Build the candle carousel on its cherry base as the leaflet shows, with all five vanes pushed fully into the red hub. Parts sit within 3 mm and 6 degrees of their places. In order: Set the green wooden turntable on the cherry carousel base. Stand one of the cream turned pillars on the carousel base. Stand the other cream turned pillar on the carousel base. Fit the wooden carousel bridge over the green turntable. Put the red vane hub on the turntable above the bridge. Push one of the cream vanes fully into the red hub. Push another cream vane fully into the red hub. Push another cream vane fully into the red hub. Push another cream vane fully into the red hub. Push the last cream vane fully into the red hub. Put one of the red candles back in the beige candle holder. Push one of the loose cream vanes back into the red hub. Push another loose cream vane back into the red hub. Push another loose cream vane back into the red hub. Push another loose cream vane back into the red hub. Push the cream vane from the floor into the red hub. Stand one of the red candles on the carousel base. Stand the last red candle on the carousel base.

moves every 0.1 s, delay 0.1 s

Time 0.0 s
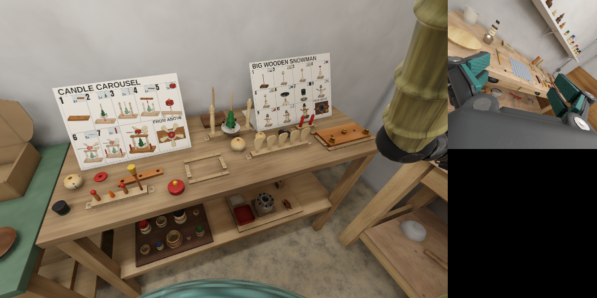C543 R642567318599508492496459409112e531461286 E503543

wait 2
R499500500501500500500
R499500501503500500500
R498501502504501501500
R498502502506501502500
R497502503508502502500
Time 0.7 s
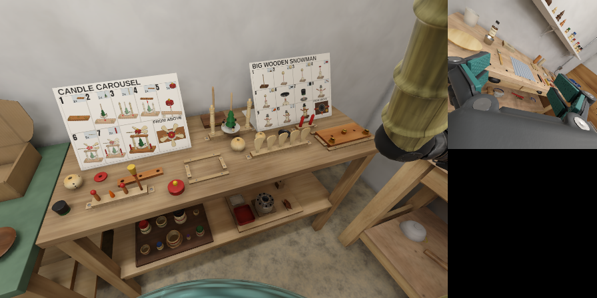C543 R642567319599510491495464407112e531461285 E503543

R497502504509502502500
R496503505511502502500
R495504505513502502500e498500498
R494505506514503503500e498499498
R492504508515504503500
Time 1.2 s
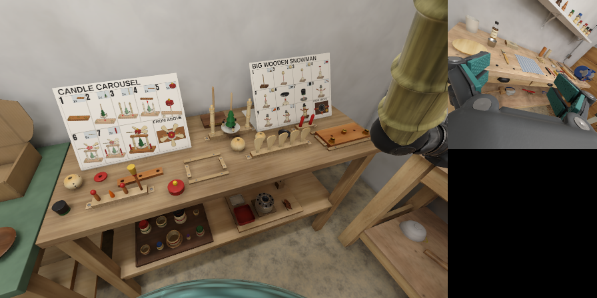C543 R640569321598516490493484402112e532460284 E503543

R492505508517504504500
R491506509519504504500
R490506510520505505500
R488505512521506505500
R487506513523507505500
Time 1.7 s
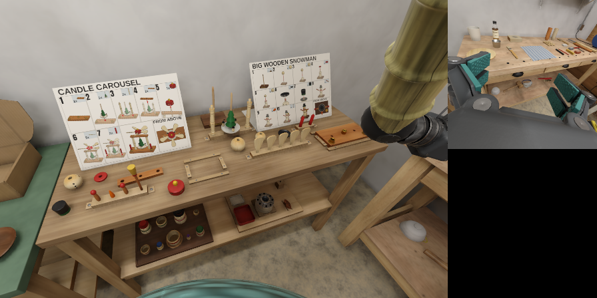C543 R635573326596527489484518403112e532459281 E503543

R485507514524507506500
R484507516525508507500
R482506517526509507500
R480506518527510508500e503496490
R478506519528511508500e505495489
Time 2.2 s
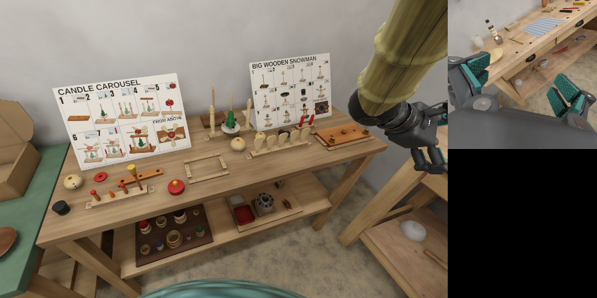C543 R625576335590543491465558426112e532458278 E503543

R477505521529512509500e505496490
R474505524529513510500e504495490
R470505526530513512500e505495489
R464504533531512515500e507494487
R455505546533509521500e512494487
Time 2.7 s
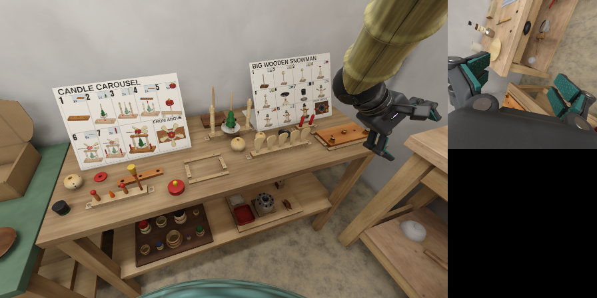C543 R611580348578562501440577478112e533456273 E503543

R447503560532503525500e517494488
R444498564528495525500e520494489
R443493561525490524500
R440487557523488524500
R433483556522488526500
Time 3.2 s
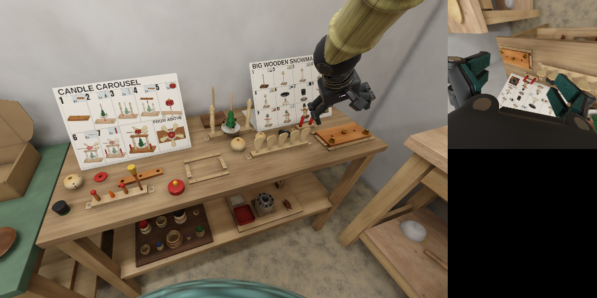C543 R581579380545580540411544510112e540453268 E503543

R421488550521490531500
R413499540517495535500
R417508527510500535500
R425511518505503534500
R432510513504505533500
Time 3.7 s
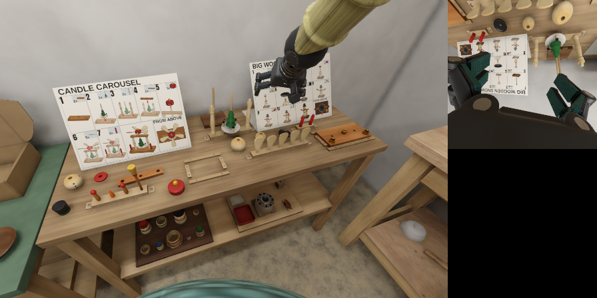C543 R537577402495576565402484511112e553454273 E503543

R437506511503506532500e526511527
R441502510502508531500e531513528
R448498510501510531500
R455495510500511530500e529515527
R460493509499512529500e530516527
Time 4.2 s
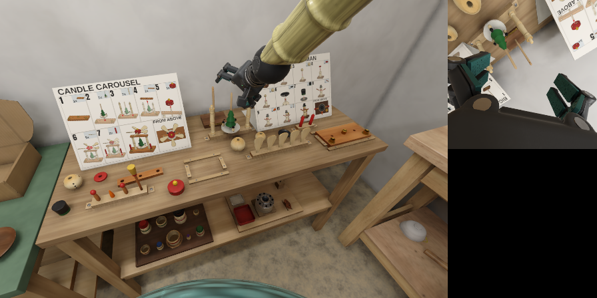C543 R505579408466561572431432525112e562460287 E503543

R467493508497514528500e529517526
R473493508496515526500e527518525
R479494507496516525500e526519525
R484495506495517524500e525519524
R488496505494517522500e524519522
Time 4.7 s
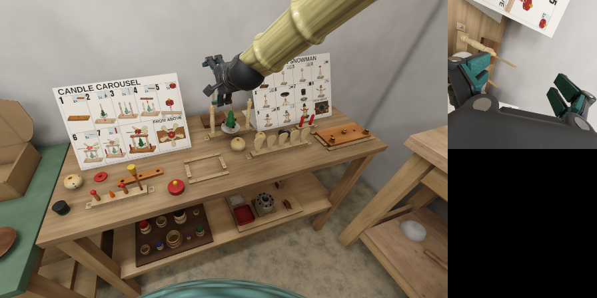C543 R489575412462548579482412544112e575468300 E503543

R492498504493517521500e523520520
R496501502491517519500e522520519
R499503500490517517500e520519518
R501503498490517516500e519518516
R502504497489517515500e518518515
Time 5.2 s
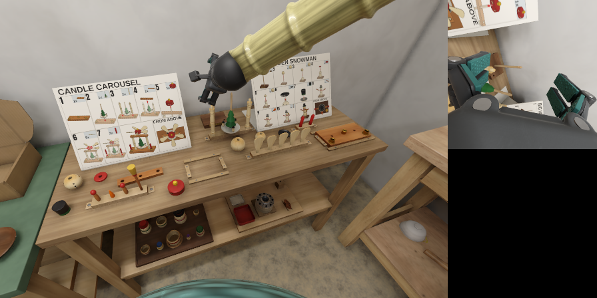C543 R486575413472549583531423556112e586478310 E503543

R505504497489518515500e517517513
R508502497489518514500e515515510
R511499498489518513500e515513507
R514496498489519513500e514511505
R516494499489520512500e513509503
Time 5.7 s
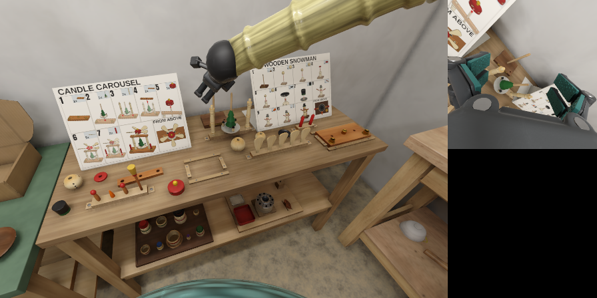C543 R491576412486561578569449552112e595487317 E503543

R516493499490519511500e512508502
R516493497490519511500e512507501
R516493495490518510500e511506500
R514494494490516509500e510505500
R512495494491515508500e509505500
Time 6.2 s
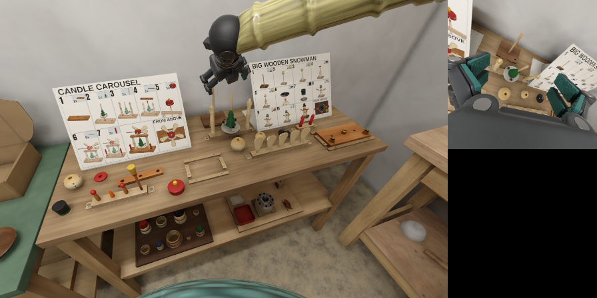C543 R500572410498574568592475530112e602491317 E503543

R510495493491514507500e508505501
R509495492491513507500e508505500
R509495492492512506500e507504499
R508495492492510505500e506504500
R505496493493508505500e506503500
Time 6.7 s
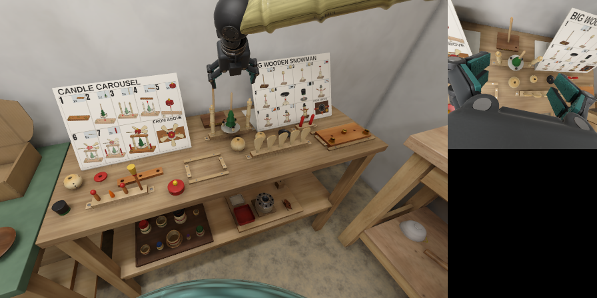C543 R506569406502584554599492508112e607494317 E503543

R504497493494507504500e505503500
R504497494495507503500e504503500
R504497495495505503500e504503500
R502498495496504502500e503502500
R501498496497503501500
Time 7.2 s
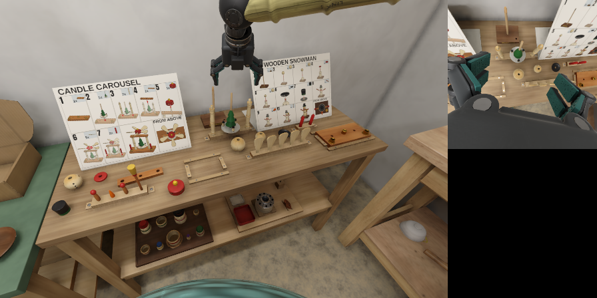C543 R508567402502589545600499497112e610496317 E503543

R500498498498502501500
R500499499
hold
hold
hold
R499504504500500500460
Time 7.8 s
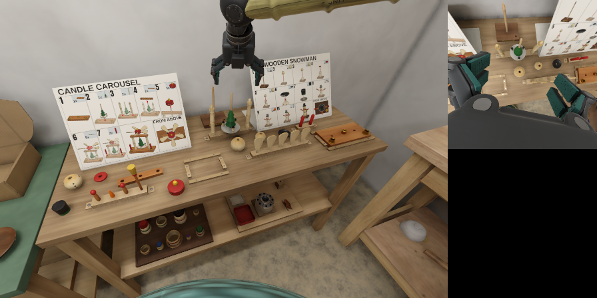C543 R508567401502590543600500494112e611496317 E503543

R498509509500500500460
R495518517500500500460
R494525524500500500460
R493530527500501500466
R494529527
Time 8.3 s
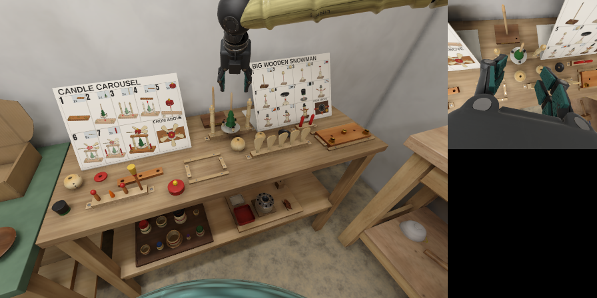C543 R507574408502590542600500494057e607500323 E503543

R494524523
R495519518
R497513512
R499508507
R499503503
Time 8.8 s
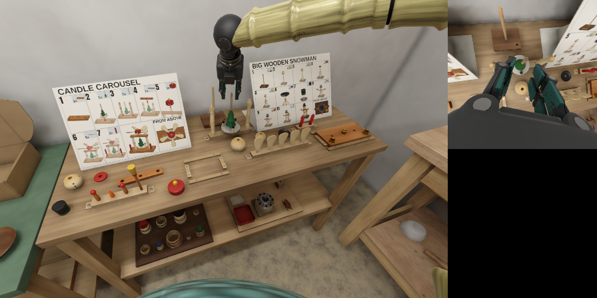C543 R504587420503591542600500493037e601506331 E503543

R499500501
hold
hold
R500504501
R500510503
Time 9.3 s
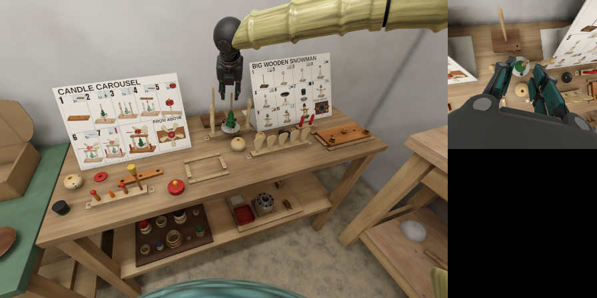C543 R504587421503590543600500493037e600507331 E503543

R500516506
R500519507
R500520507
R501517506
R501512504
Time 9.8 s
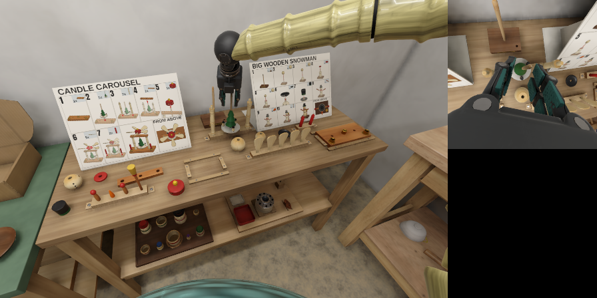C543 R504597424503590543600500493037e599510335 E503543

R500508502
hold
hold
R500499500500500500464
hold
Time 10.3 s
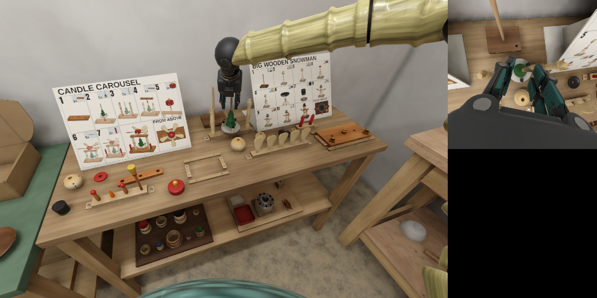C543 R504600425503590543600500493037e599512336 E503543

hold
hold
hold
hold
R499499500
R499496500
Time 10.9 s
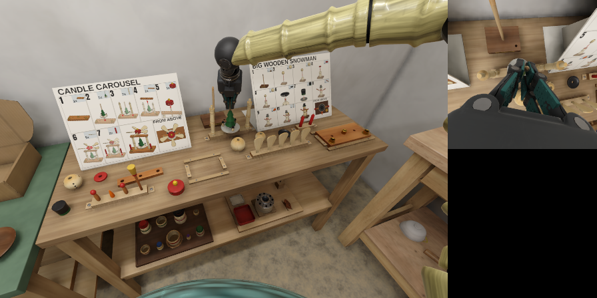C543 R504600425503590543600500493007e598512336 E503543

R499491500
R499484499
R499481499
R500484500
R501489501
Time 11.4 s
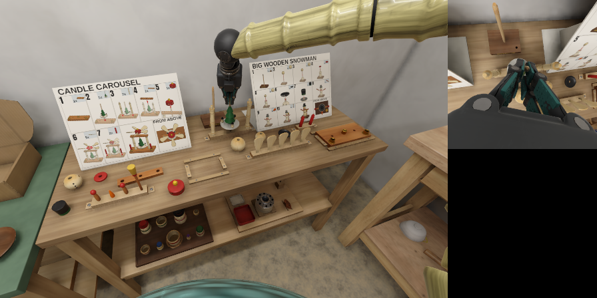C543 R504594425503590543600500493007e599510335 E503543

hold
R499498499
hold
hold
R504496496
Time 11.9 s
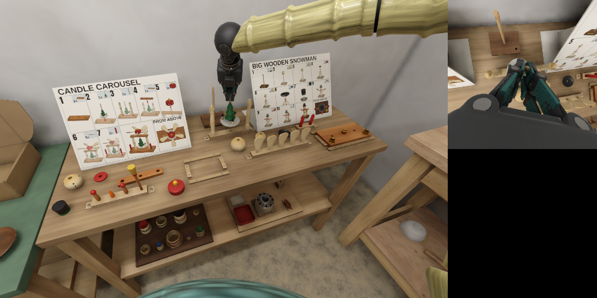C543 R504591425503590543600500493007e599509334 E503543

R508491490
R515482481
R522477474
R527474472e533491475
R530475472
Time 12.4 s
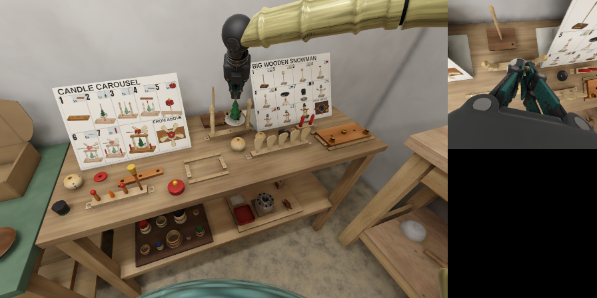C543 R510584418502590543600500493007e607505327 E503543

R533479478
R537484484
R541492491
R545497498
R548502504
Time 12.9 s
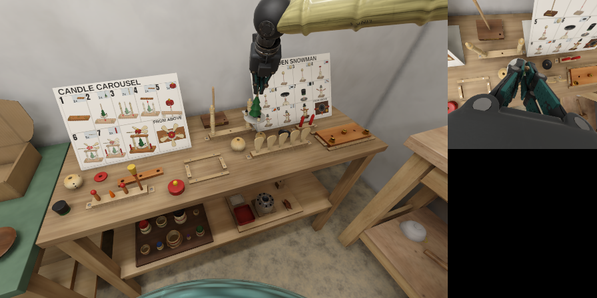C543 R530574407502590543600500493007e626504313 E503543

R549504506
R550505507
R550505508500500500500
R550506508e528520484
R549506507e526520484
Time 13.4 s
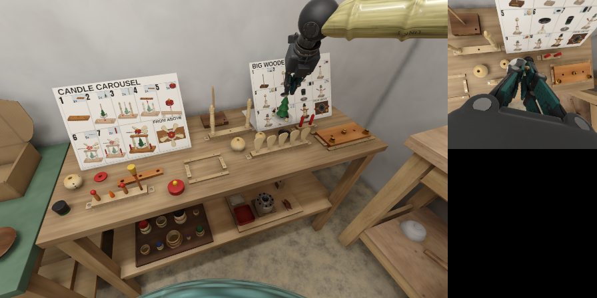C543 R557576411502590543600501494007e643512303 E503543

R549506507
R549505507
R549505508
R550506508
R550506507
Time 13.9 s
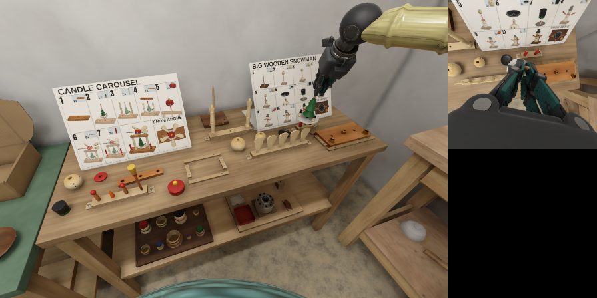C543 R585580415502590543600501494007e656522294 E503543

R549505507
R549505507
R549505507
R549505508
R547506507e510516493
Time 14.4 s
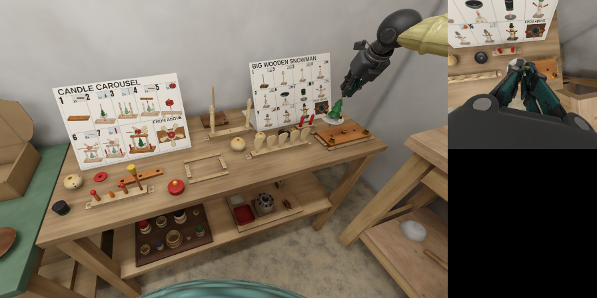C543 R613583420502590543600501494007e664530286 E503543

R540509506
R529511504500500500500
R515512502
R503510500
R499505500
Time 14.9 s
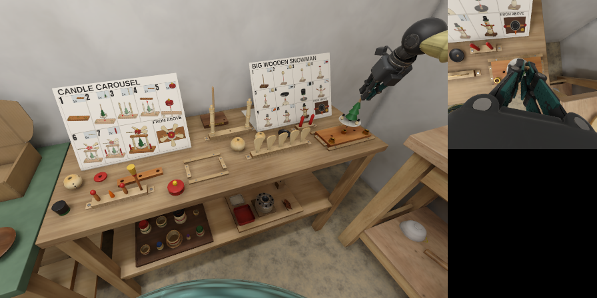C543 R632589423501591542600502494007e668537283 E503543

hold
hold
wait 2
R498499499
R497498499
hold
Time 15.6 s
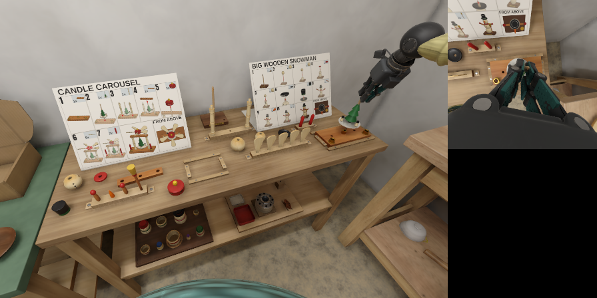C543 R632590423502591542600501494007e668537283 E503543

R499499500
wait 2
R499500500
R499502500
R499504500
R499505499
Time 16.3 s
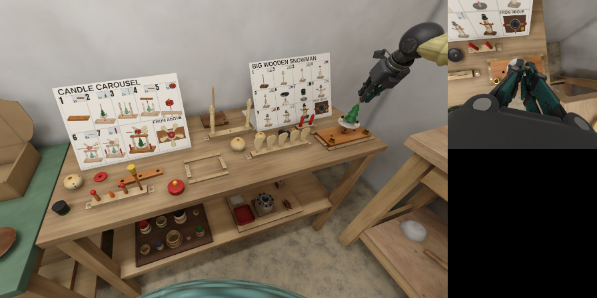C543 R631590423502591542600501494007e668537283 E503543

R499505499
R499505500
R500505500
R499505499
R499505499
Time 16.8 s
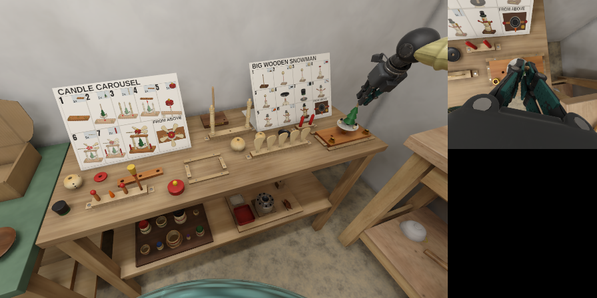C543 R631593423502591542600501494007e668538283 E503543

R499505500
R499505500
R499504500
R499504499
R499504499
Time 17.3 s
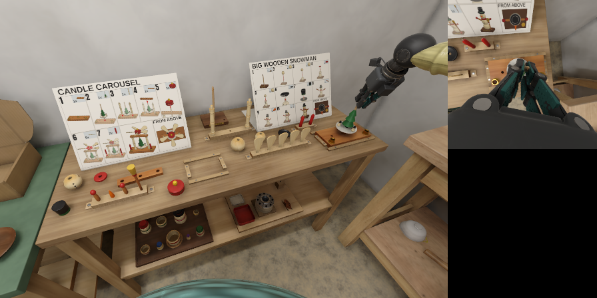C543 R631597423502591542600501494007e668539284 E503543

R499505500
R500504500
hold
hold
R499501500
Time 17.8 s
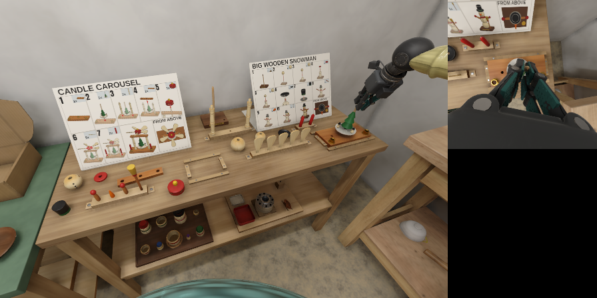C543 R632599423502590543600501494007e669540284 E503543

hold
R499501500500500500529
hold
hold
hold
hold
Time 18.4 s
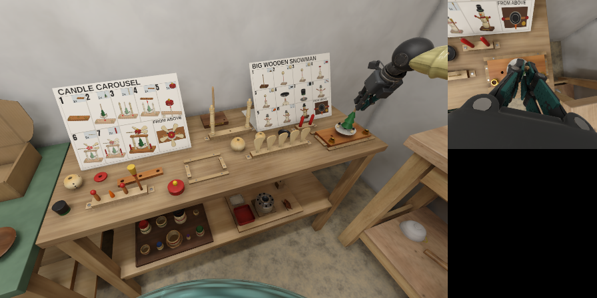C543 R631599423502590543600501494007e669540284 E503543

hold
hold
hold
R499497499
R499493497
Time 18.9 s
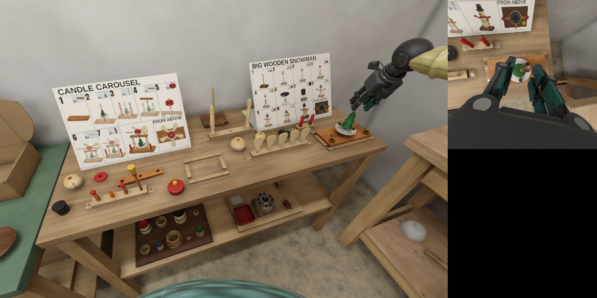C543 R631599423502590543600501494036e669540284 E503543

R499485495
R499475492
R496468491500499500508
R489468494
R477476500500498499500
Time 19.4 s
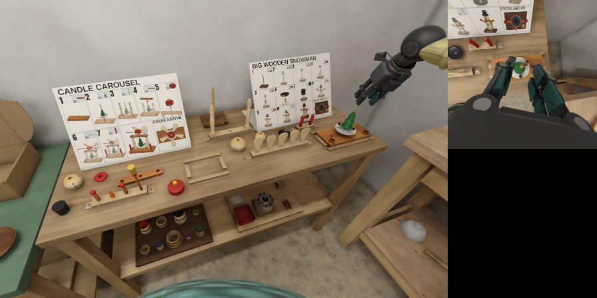C543 R631589420501590543600501494038e669538280 E503543

R461491504499497499500
R450502505500497500500
R446506505500497500500
R446507504500497500500e485492522
R447507504500497500500
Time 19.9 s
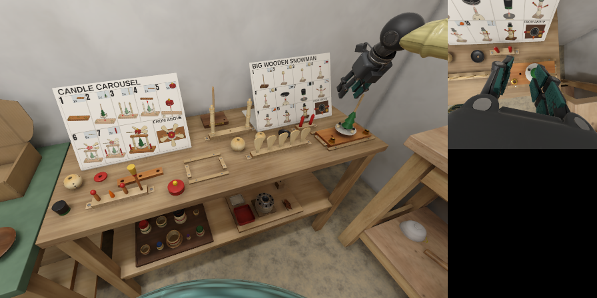C543 R610585421500590543600500499044e663531288 E503543

R448508504500497500500
R447506504501497500500
R446506504500497500500
R446506505500497501500
R447507505500497501500
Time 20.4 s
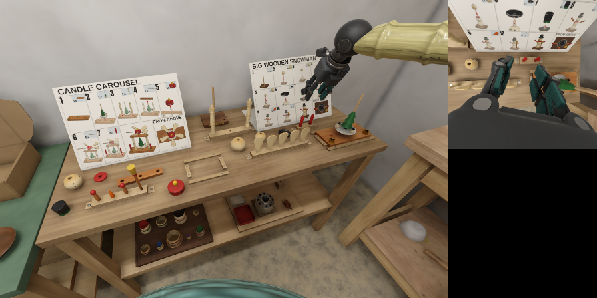C543 R581589423498590543600500504044e652525301 E503543

R448507504501497500500
R447507504501497500500
R447507504500497500500e472496527
R448507504500497500500
R449507504500497501500
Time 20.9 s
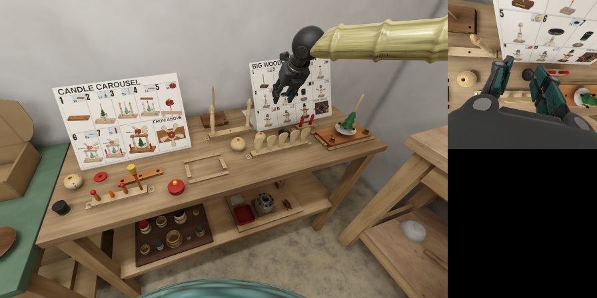C543 R552593425496590543600500510044e637520315 E503543

R453506504500497501500
R461504503501498500500
R470504502501498500500
R481502501
R489501501
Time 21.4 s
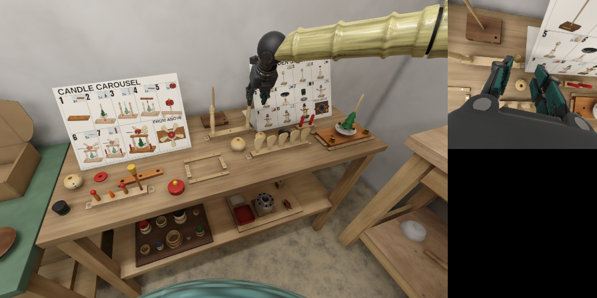C543 R528597427494590543599500514044e622518326 E503543

hold
hold
hold
hold
hold
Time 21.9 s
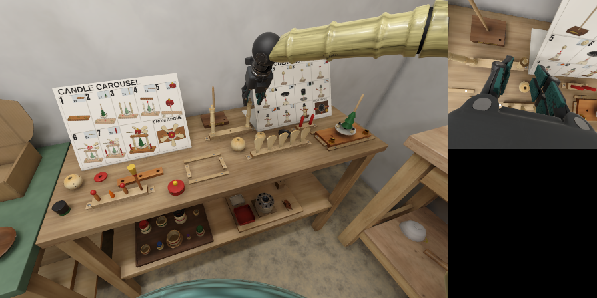C543 R526597427494590543599500515044e620518328 E503543

R500500500
R501500500
hold
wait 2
R499504502
R499510504
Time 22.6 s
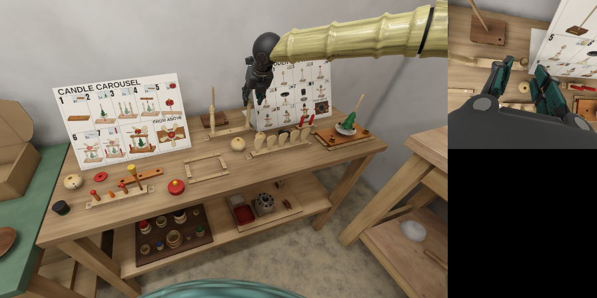C543 R526597428494590543599500515044e621518328 E503543

R499515507
R499518508
R499518507
R499516506
R499512504
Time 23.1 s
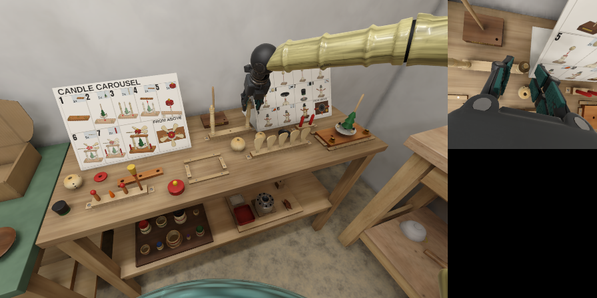C543 R525606431494590543599500515044e619521331 E503543

R499508502
hold
hold
R500499500500500500460
R500500500500500500460
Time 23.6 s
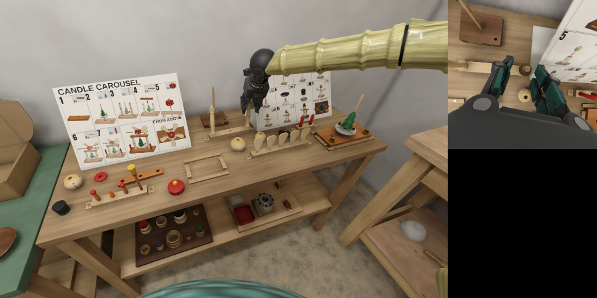C543 R525609432494590543599500515044e618523333 E503543

R500500500500500500460
hold
hold
R499496500
R499491500
